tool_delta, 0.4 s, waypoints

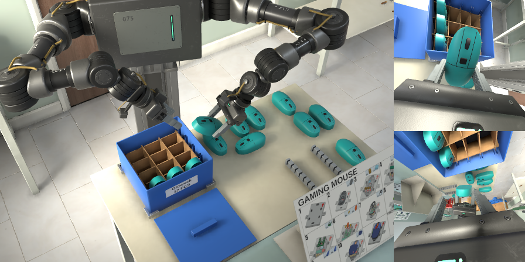R -92 972 960, 62 77 11, -34 14 93, 67. L 30 1062 1008, -62 78 -10, -35 -16 92, 60. Base. Camera 2078, -2 73 68, 100 2 0

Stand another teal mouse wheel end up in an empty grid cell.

R496508498501490525500 L549496520499512528490 B500500500
